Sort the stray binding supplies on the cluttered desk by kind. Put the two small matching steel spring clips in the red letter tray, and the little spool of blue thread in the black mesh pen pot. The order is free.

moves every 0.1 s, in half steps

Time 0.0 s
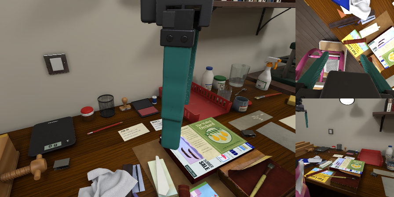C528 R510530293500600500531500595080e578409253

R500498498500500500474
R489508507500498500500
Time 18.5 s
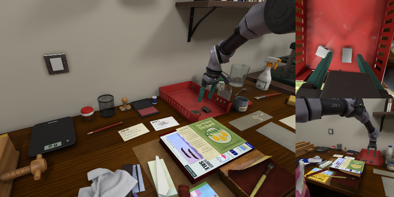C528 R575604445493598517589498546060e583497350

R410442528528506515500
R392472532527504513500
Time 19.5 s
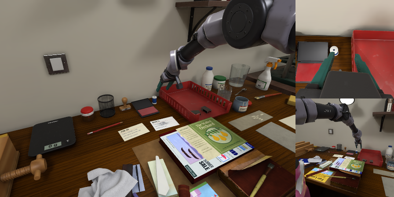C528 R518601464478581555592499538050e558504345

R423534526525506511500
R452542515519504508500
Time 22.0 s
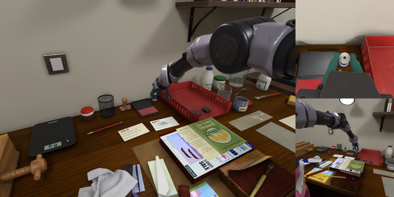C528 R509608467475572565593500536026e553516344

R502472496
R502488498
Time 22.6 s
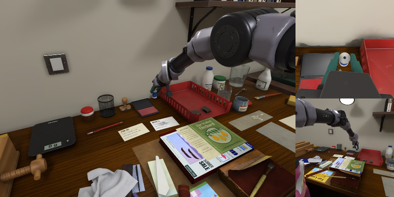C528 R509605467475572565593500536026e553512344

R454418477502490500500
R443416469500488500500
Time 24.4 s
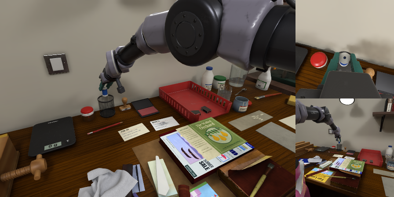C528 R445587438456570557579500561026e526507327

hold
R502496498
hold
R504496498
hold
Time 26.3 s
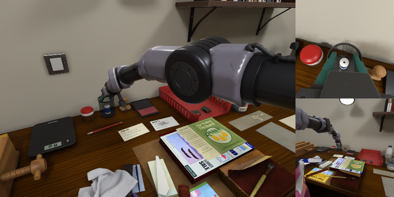C528 R445603439456569557579500561036e527526328

hold
hold
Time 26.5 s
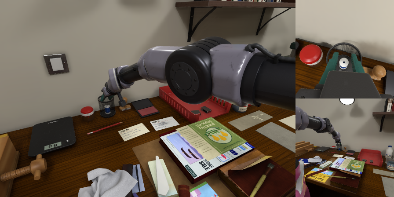C528 R445603439456569557579500561031e527526328

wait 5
R500494496
hold
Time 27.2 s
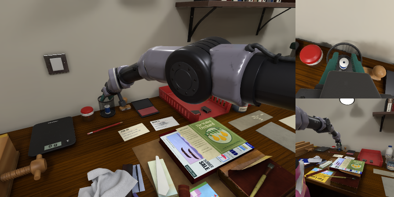C528 R445603439456569557579500561031e527526328

hold
hold
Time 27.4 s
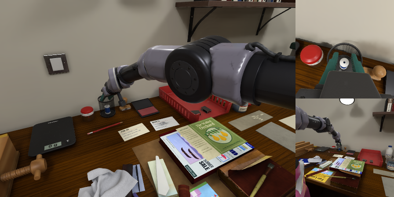C528 R445603439456569557579500561031e527525328

R507474491
R514448481500502500540
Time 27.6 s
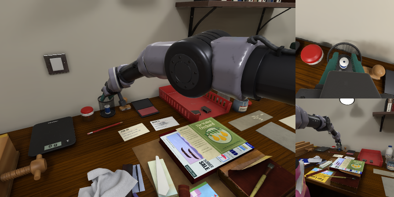C528 R445601438456569557579500561031e526522328

R524420466500502502540
R534418451498500500540
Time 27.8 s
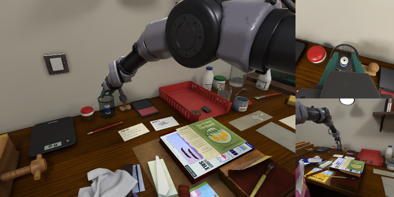C528 R448593434456569558580500561040e526508328

R545418441498500500540
R548426433498500500524
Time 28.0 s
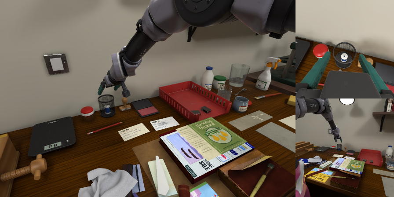C528 R452585428456569557579500561071e528492326

R550436435
R545442443500500498500
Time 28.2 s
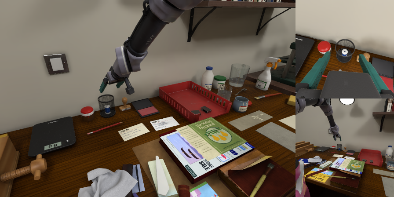C528 R457579422456569557579500561071e532479324

R535458456
R523470470
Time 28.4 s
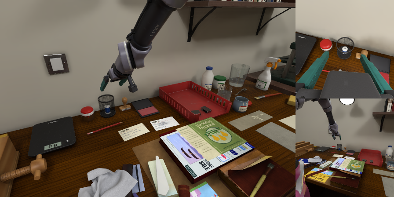C528 R459576418456569557579500561079e534471321

R514484485
hold
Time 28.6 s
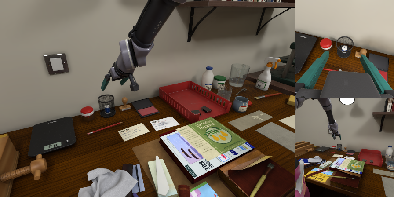C528 R461574417456569557579500561079e535468321

hold
hold
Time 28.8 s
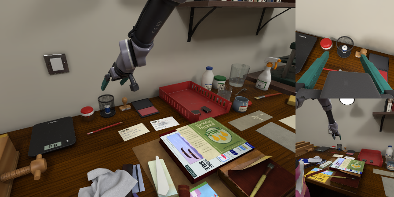C528 R461574417456569557579500561079e535468321

R502496498
hold
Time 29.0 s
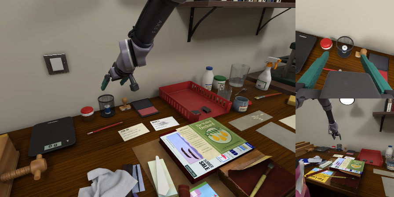C528 R461574417456569557579500561079e535468321

hold
hold
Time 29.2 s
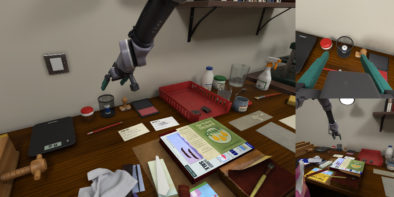C528 R461574417456570557579500561079e535468321

hold
hold
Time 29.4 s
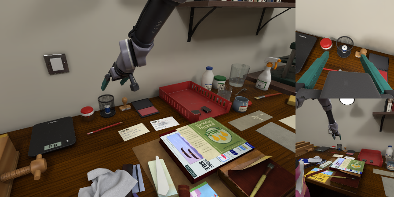C528 R461574417456570557579500561079e535468321

done
